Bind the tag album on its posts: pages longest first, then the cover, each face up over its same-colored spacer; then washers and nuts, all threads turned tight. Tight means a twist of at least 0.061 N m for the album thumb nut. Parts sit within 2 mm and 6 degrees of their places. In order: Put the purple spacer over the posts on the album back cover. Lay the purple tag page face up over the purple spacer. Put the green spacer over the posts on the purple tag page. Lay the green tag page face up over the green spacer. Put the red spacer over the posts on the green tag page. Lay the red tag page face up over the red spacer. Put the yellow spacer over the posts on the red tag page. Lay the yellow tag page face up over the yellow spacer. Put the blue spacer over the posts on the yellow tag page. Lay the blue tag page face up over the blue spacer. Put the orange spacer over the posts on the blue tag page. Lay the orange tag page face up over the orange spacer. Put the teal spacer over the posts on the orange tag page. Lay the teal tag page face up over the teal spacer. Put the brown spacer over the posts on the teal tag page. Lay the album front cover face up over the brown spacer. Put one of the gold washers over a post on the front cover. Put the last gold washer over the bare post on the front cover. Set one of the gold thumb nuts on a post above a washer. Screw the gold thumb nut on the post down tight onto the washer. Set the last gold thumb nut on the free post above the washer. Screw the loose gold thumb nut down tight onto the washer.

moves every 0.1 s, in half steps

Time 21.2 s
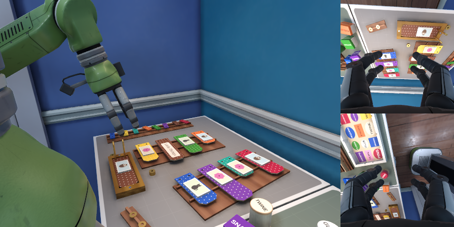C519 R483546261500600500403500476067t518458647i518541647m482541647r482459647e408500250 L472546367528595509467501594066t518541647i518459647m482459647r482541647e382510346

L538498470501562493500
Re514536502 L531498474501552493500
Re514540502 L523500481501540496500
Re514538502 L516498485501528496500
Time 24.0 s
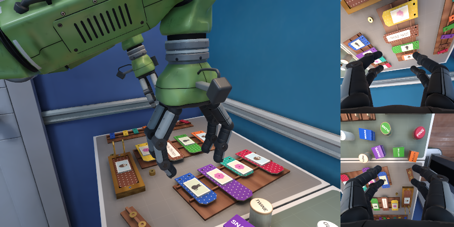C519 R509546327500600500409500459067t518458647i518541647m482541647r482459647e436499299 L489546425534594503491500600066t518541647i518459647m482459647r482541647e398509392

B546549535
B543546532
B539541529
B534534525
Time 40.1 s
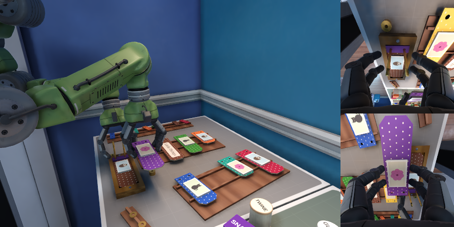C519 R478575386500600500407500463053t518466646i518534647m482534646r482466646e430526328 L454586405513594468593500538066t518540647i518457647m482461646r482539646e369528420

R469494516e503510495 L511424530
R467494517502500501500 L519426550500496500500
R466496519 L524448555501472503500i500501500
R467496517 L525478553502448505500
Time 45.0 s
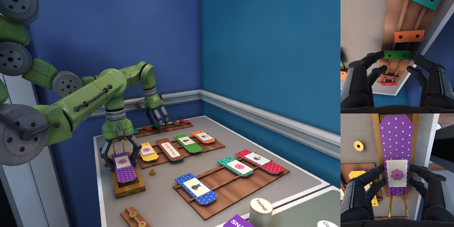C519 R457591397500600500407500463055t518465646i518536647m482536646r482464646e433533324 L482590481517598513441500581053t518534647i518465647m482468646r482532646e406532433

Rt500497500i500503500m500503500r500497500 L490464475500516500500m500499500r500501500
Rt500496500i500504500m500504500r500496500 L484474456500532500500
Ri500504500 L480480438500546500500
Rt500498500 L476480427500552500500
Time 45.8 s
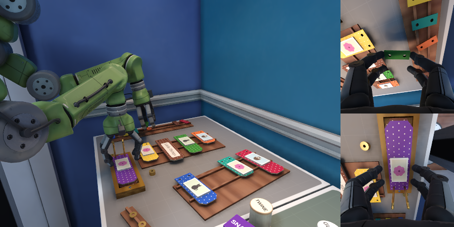C519 R459587398499600500407499463064t518460646i518540647m482540646r482461646e433532325 L474580454521598500501500600053t518534647i518465647m482467646r482532646e392530424

R568476521 L471478420498554499500
R595492530 L469480419499554502500
R606500538 L470480422499554502500
R606502547501498498500 L470480422499556502500
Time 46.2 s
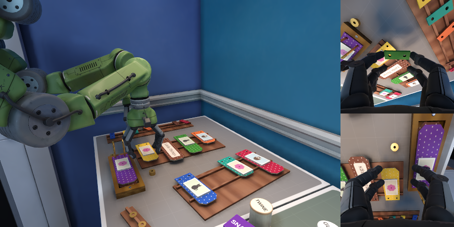C519 R478585404499600500407499463065t518460646i518540647m482540646r482461646e437532337 L467575438519598493539499592053t518534647i518465647m482467646r482532646e384527421

R603502557 L471478420497556501500
R597502565 L468480421497554501500
R587502576 L466480420498554499500
R579502583 L466478420500554500500
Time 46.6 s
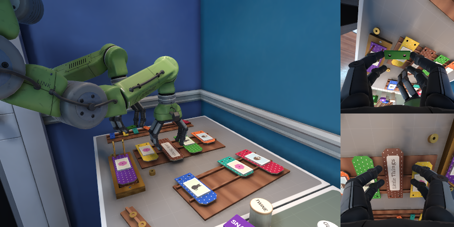C519 R498586418499600500408499462065t518460646i518540647m482540646r482460646e451530355 L461571421515598486571499570053t518534647i518465647m482467646r482532646e377524420

R568502586 L466480425499554502500
R559502586 L468482430499552502500
R547502575 L476490445497544501500
R535502558 L483498462497532501500
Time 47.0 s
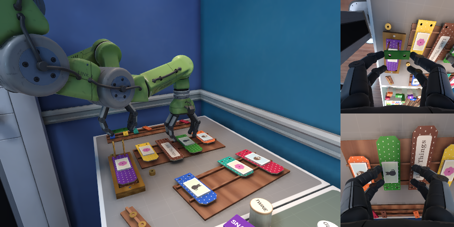C519 R510586434499600499408499462065t518460646i518540647m482540646r482460646e463525371 L455568409509598482591500542053t518534647i518465647m482467646r482532646e374521422

R520508535 L489512474497518501500
R509512518 L490524479
L493524487
L496516494
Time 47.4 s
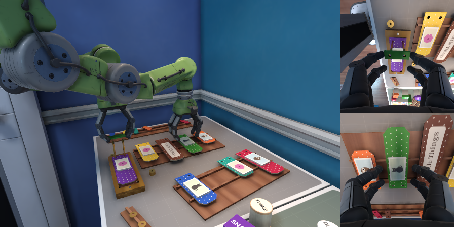C519 R512588438500600500408500462065t518460646i518540647m482540646r482460646e466524376 L454572405507598480593500537053t518534647i518465647m482467646r482532646e373523423

hold
R498500499
hold
hold
R498506499i500499500m500499500r500501500 L500508500
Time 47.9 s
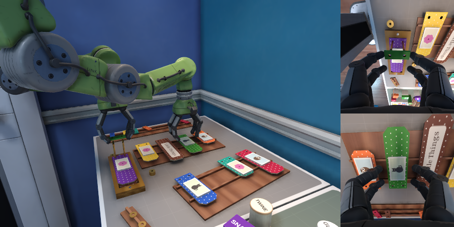C519 R512588438500600500408500462065t518460646i518540647m482540646r482460646e466524376 L454573405508598480593500538053t518534647i518465647m482467646r482532646e373523423

R498514499t500504500i500494500m500494500r500506500 L500516500500502500500
R496520498t500501500i500498500m500499500r500501500e502502501 L498522499e500518500
R499522497t500504500i500495500m500495500r500505500e500498500 L498522499e500522500
R499520497t500499500i500501500m500502500r500498500e500496500 L498516499e500520500
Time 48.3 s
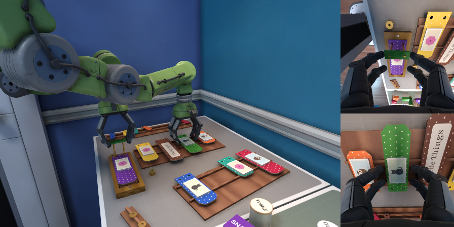C519 R512592438500600500408500462059t518462646i518537647m482537646r482463646e466524376 L454577405507598480593501537053t518534647i518465647m482467646r482532646e373526423

R499514497e502496501 L498510499e500514500
R498506499
L499502497
Ri500501500
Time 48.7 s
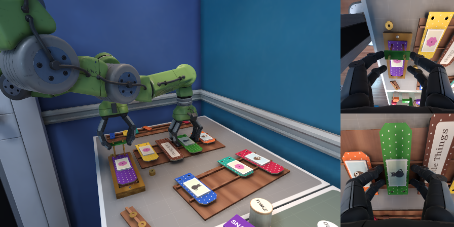C519 R512594438500600500408500462061t518461646i518538647m482538646r482462646e466524376 L454579405507598480593501537053t518534647i518465647m482467646r482532646e373528423

R498498499498498499500
hold
R499500497500500500500
R499500497
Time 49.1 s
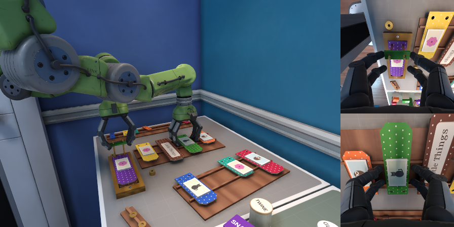C519 R512594438500600500408500461061t518461646i518538647m482538646r482462646e466524376 L454579405507598480593501537053t518534647i518465647m482467646r482532646e373528423

Rt500503500i500497500m500497500r500503500e500490500 L498500499
Rt500505500i500495500m500495500r500505500 L498506499
L500516500
Ri500496500m500496500r500504500 L498532499
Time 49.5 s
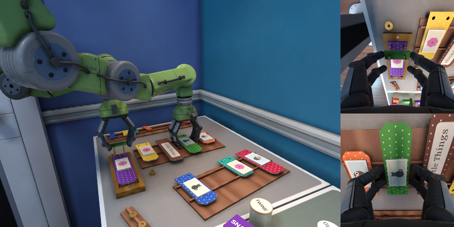C519 R512594438500600500408500461054t518465646i518535647m482535646r482465646e466522376 L454580406507598480593501537053t518534647i518465647m482467646r482532646e373528423

Rt500502500i500496500m500496500r500504500 L498540499
Rr500503500 L498542499
L498536499
L498524499
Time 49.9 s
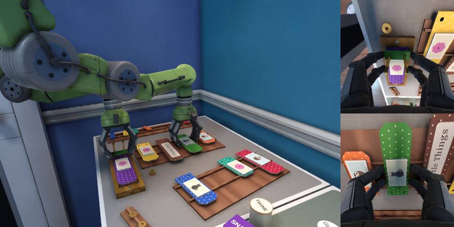C519 R512594438500600500408500461053t518465647i518534647m482534647r482465646e466522376 L454588406507598480593501537053t518534647i518465647m482467646r482532646e373530423

L501514498
Ri500497499
L498502499
hold
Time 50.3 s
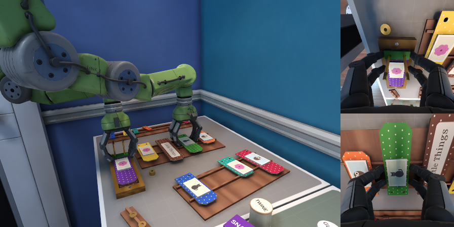C519 R512594438500600500408500461053t518465647i518534647m482534647r482465646e466522376 L454590406507598480593501537053t518534647i518465647m482467646r482532646e373531423

hold
R499496497 Li500501499
R498492499 Lt500499500i500501500
R498486499 Lt500501500i500499500
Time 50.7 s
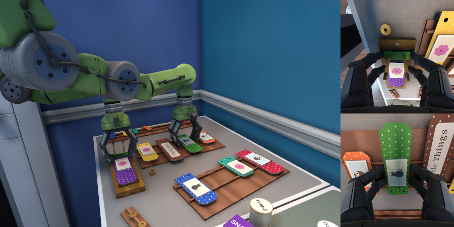C519 R512594438500600500408500462053t518465647i518534646m482534647r482465647e466522376 L454590406507598480593501537054t518534647i518464647m482467646r482532646e372531423

R498478499 Lt500502500i500499500m500498500r500502500
R499470497 Lt500503500i500498500m500497500r500503500
R497464492 Lt500503500i500497500m500496500r500504500
R496460482 Lt500505500i500496500m500494500r500506500
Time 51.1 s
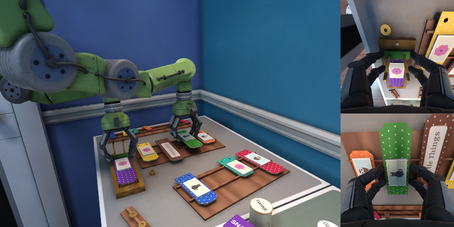C519 R511588438500600500408500461053t518465647i518534646m482534647r482465647e466521375 L454590406507598480593501537058t518537647i518463647m482465646r482535646e372531423

R490462470 L499498497t500503499i500497500
R486468457 L499490497
R482478444 L499478497
R481486436 L500456500e505504498
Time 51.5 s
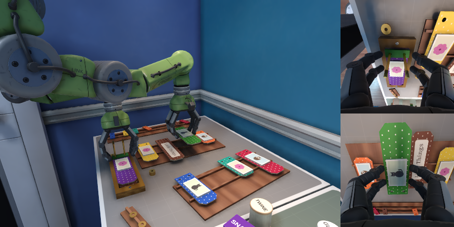C519 R509582430500600500408500461053t518465647i518534646m482534647r482465647e462522368 L454588406507598480593501537064t518540646i518460647m482461646r482539646e372530423

R481490436 L504436504e513506497
R480490438 L515416519e527498496
R480490438 L525410535502498501500
R474492440 L536430548502484501500
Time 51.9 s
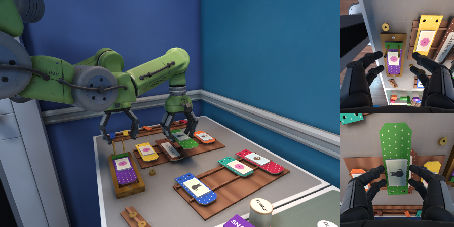C519 R505580417500600500408500461053t518465647i518534646m482534647r482465647e455523358 L457573409508598480593500537064t518540646i518460647m482461646r482539646e377529422

R469492442 L543458556500468500500
R465488446 L549480563500450500500
R458490450 L551496568502438501500
R451490455 L556508575502436501500
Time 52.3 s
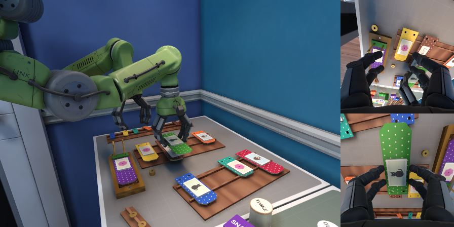C519 R498578406500600500408500461053t518465647i518534646m482534647r482465647e447524348 L467568422513598483576501565064t518540646i518460647m482461646r482539646e386529422

R446490461500502500500 L562516585501440498500
R444488469 L564520591501444498500
R440488476 L564522591503444499500
R437490484 L564522591503444499500
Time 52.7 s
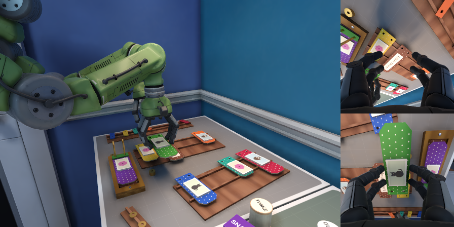C519 R487575399501600501407501462053t518465647i518534646m482534647r482465647e439524339 L480572441518598490544501590064t518540646i518460647m482461646r482539646e398532425

R437490488 L565522593503444499500
R434490493 L565522593503444499500
R435492496e486508475 L563522593503444499500e539502520
R436492499 L561522592504442497500
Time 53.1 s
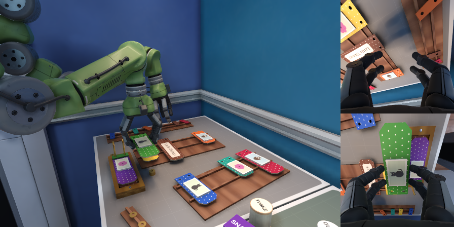C519 R472573397501600500407501462053t518465647i518534646m482534647r482465647e434525330 L495577463520598500500500600064t518540646i518460647m482461646r482539646e415532434

R438492498 L563522593501442498500
R445492499499500502500 L564518595501442498500
R451494500 L560522593503444499500
R458496499 L558520590503446499500
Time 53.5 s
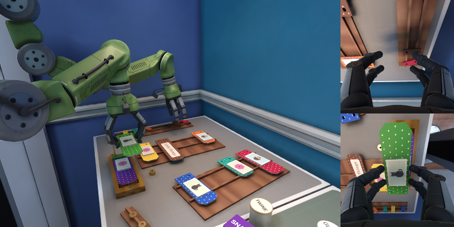C519 R462572397501600500407501462053t518465647i518534646m482534647r482465647e433524327 L507581480519598507465500594064t518540646i518460647m482461646r482539646e426529442

R465500498 L554520584503448499500
R476506499 L543514566502456496500
R485512499 L530512547502468496500
R492512498 L517514524501482498500
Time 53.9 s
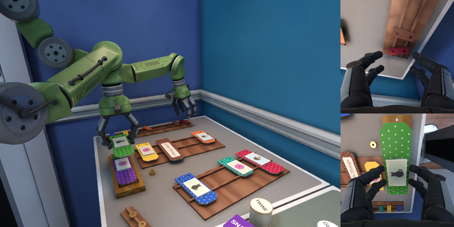C519 R457573397500600500407500462053t518465647i518534646m482534647r482465647e433525325 L516585495516598512438500578064t518540646i518460647m482461646r482539646e438522450

R496506498 L508514511503494499500
R498502499 L502510501
hold
hold
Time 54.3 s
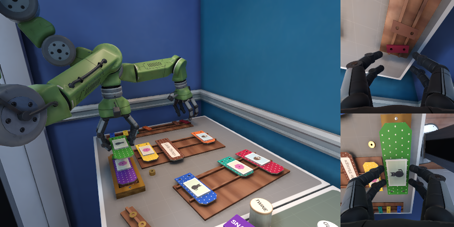C519 R457574397500600500407500462053t518465647i518534646m482534647r482465647e433526325 L517587496516598514436500576064t518540646i518460647m482461646r482539646e439521451

hold
R498508499500502500500 L498506499
R498516499 L498516499
R498520499 L496522500
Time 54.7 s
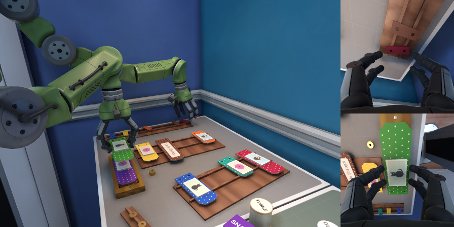C519 R457576397500600500407500463053t518465647i518534646m482534647r482465647e433526325 L517589496516598514436500576064t518540646i518460647m482461646r482539646e439521451

R498520499 L496522500
R498516499 L496520498
R498510499 L498514499
hold
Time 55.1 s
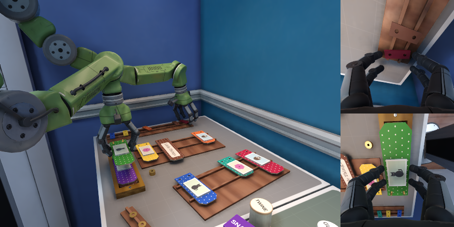C519 R457580397500600500407500463053t518465647i518534646m482534647r482465647e433528325 L516593497516598514436500577064t518540646i518460647m482461646r482539646e440522451

R498502499
hold
hold
R498512499 Lt500497500i500503500m500503500r500497500
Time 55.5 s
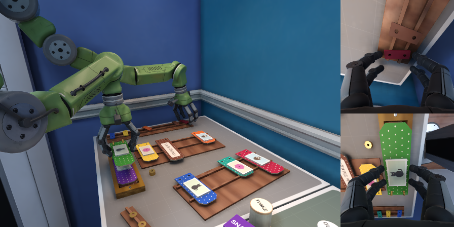C519 R457580397500600500407500463053t518465647i518534646m482534647r482465647e433528325 L517593497516598514436500577064t518540646i518460647m482461646r482539646e440522451

R498526499 Lt500495500i500505500m500505500r500495500
R498542499 Li500505500
R498546499 Lt500499500i500501500m500500501r500500501
R498540499 Lt500497500i500504499m500504500r500496500
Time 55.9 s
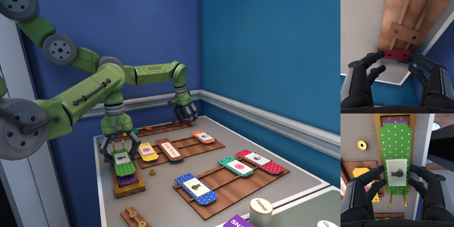C519 R457588397500600500407500463053t518465647i518534646m482534647r482465647e433531324 L517593497516598514436500577056t518536646i518464647m482464647r482536647e440522451

R498524499 Lt500498500i500502500m500502500r500498500
R499512497 Lt500497500i500504499m500504499r500496499
Li500504500
Lt500497500i500505500m500503500r500497500
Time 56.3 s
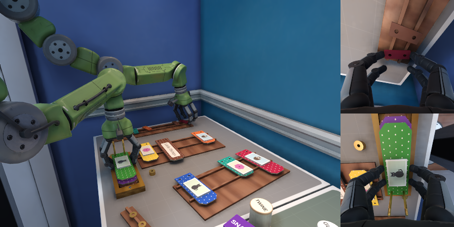C519 R457591397500600500407500463053t518465647i518534646m482534647r482465647e433532324 L517593497516598514436500577053t518534646i518465646m482468646r482532646e440522451

hold
Ri500498500m500498500 Li500505499m500503500r500497500
Rt500501500i500499500m500499500r500501500 L499492497t500497499
Rt500499500i500501500m500501500r500499500 L499484497i500504499m500501500r500499500
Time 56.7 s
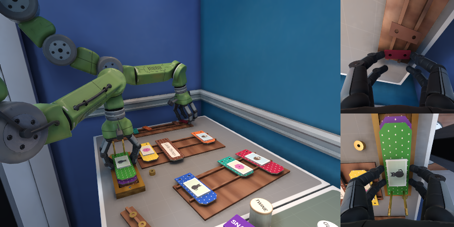C519 R457591397500600500407500463054t518465647i518534646m482535647r482465647e433532324 L517592497516598514436500577052t518534646i518466646m482470646r482530646e439522451

Rt500498500i500501500m500501500r500498500 L496472496t500498500i500503500m500499500r500501500
Rt500498500i500502500m500502500r500498500 L490464488500502500500i500502500m500498500r500502500
Rt500497500i500503500m500503500r500497500 L480466469500516500500
Rt500496500i500505500m500505500r500496500 L469476451500530500500
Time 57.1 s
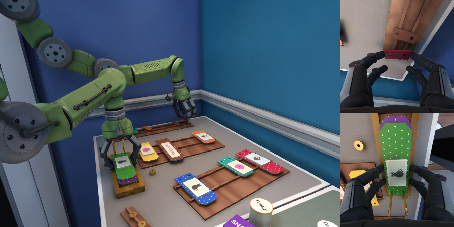C519 R457591397500600500407500463059t518462647i518537646m482537647r482463647e433532324 L514586492517598513441500581053t518534647i518465647m482469646r482531646e437523449

L457482435500542500500m500499501r500501501
R498496499 L450482425499546502500
R498488499 L449484420499548502500m500499500r500501500
R502480501 L449484420499546502500
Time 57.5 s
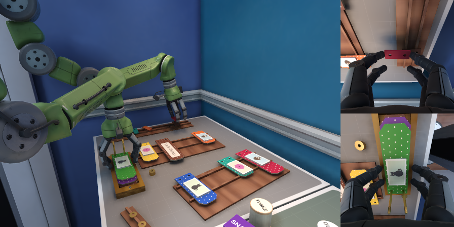C519 R457589397500600500407500463064t518460647i518540646m482540647r482460646e433532324 L505583477520598507470499595053t518534647i518465647m482468647r482532647e425530440

R520470501 L448484422499546502500
R541464498500498500500 L448482422499548502500
R574474500500496500500 L446484421497548501500i500504500m500502500r500498500
R601492500 L448484422498546499500t500496500i500505500m500503500r500497500
